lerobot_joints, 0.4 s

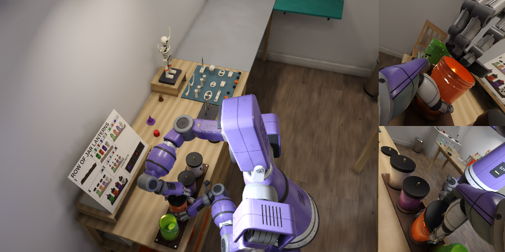R joints 99 20 -99 84 109 -103 -131, 388 -76 168, -1 -1 -100, -96 -30 1, 82, tips 15 -1 126, 21 96 127, 4 96 125, -13 94 121. L joints 33 -3 -80 77 122 99 -3, 393 -77 62, 89 -25 -38, -26 -96 0, 72, tips 15 -3 124, 21 -90 125, 4 -92 125, -12 -93 121. Torso joints 479. Base. Camera 190 639 1552, 10 -63 -77, -99 -8 -6
{"right_j1.pos": 99.5, "right_j2.pos": 20.0, "right_j3.pos": -98.7, "right_j4.pos": 84.1, "right_j5.pos": 109.3, "right_j6.pos": -102.7, "right_j7.pos": -131.5, "right_grip.pos": 85, "right_thumb_x.pos": 14.7, "right_thumb_y.pos": -0.8, "right_thumb_z.pos": 125.7, "right_index_x.pos": 20.9, "right_index_y.pos": 96.3, "right_index_z.pos": 126.9, "right_middle_x.pos": 3.9, "right_middle_y.pos": 95.9, "right_middle_z.pos": 125.5, "right_ring_x.pos": -12.6, "right_ring_y.pos": 93.9, "right_ring_z.pos": 121.5, "left_j1.pos": 33.1, "left_j2.pos": -3.2, "left_j3.pos": -80.4, "left_j4.pos": 76.8, "left_j5.pos": 122.1, "left_j6.pos": 99.1, "left_j7.pos": -2.6, "left_grip.pos": 75, "left_thumb_x.pos": 15.0, "left_thumb_y.pos": -3.5, "left_thumb_z.pos": 124.4, "left_index_x.pos": 21.1, "left_index_y.pos": -89.6, "left_index_z.pos": 125.2, "left_middle_x.pos": 4.0, "left_middle_y.pos": -92.0, "left_middle_z.pos": 125.2, "left_ring_x.pos": -12.3, "left_ring_y.pos": -92.5, "left_ring_z.pos": 121.3, "t1.pos": 479.5, "forward.pos": 0.0, "left.pos": 0.0, "turn_left.pos": 0.0}

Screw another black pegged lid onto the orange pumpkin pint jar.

{"right_j1.pos": 98.6, "right_j2.pos": 19.7, "right_j3.pos": -99.0, "right_j4.pos": 82.7, "right_j5.pos": 108.7, "right_j6.pos": -102.7, "right_j7.pos": -132.5, "right_grip.pos": 70, "right_thumb_x.pos": 15.5, "right_thumb_y.pos": 29.2, "right_thumb_z.pos": 125.8, "right_index_x.pos": 20.7, "right_index_y.pos": 80.5, "right_index_z.pos": 128.6, "right_middle_x.pos": 3.8, "right_middle_y.pos": 78.8, "right_middle_z.pos": 124.3, "right_ring_x.pos": -12.5, "right_ring_y.pos": 93.9, "right_ring_z.pos": 121.5, "left_j1.pos": 33.1, "left_j2.pos": -3.2, "left_j3.pos": -80.4, "left_j4.pos": 76.9, "left_j5.pos": 122.1, "left_j6.pos": 99.2, "left_j7.pos": -2.6, "left_grip.pos": 60, "left_thumb_x.pos": 16.4, "left_thumb_y.pos": -40.6, "left_thumb_z.pos": 119.4, "left_index_x.pos": 20.0, "left_index_y.pos": -70.1, "left_index_z.pos": 124.4, "left_middle_x.pos": 4.2, "left_middle_y.pos": -80.2, "left_middle_z.pos": 124.3, "left_ring_x.pos": -12.5, "left_ring_y.pos": -86.4, "left_ring_z.pos": 121.6, "t1.pos": 479.5, "forward.pos": 0.0, "left.pos": -0.1, "turn_left.pos": 0.0}
